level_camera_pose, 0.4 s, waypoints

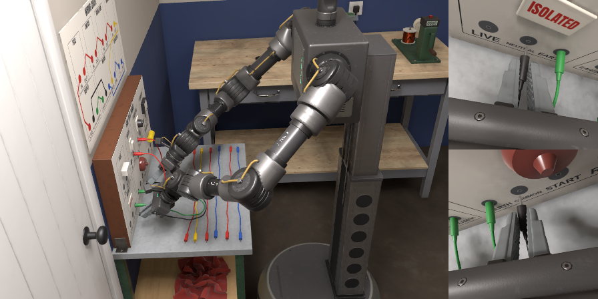R -332 1053 1425, -71 66 -24, 0 33 94, 11. L -331 1053 1239, -71 69 15, 0 -21 98, 11. Base. Camera 1128, -3 54 84, 100 5 0
R417763606429566476500533594011 L417763560429569515500479598011 B500500500

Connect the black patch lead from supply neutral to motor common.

R415764606429566476500533594000 L415764560429569515500479598000
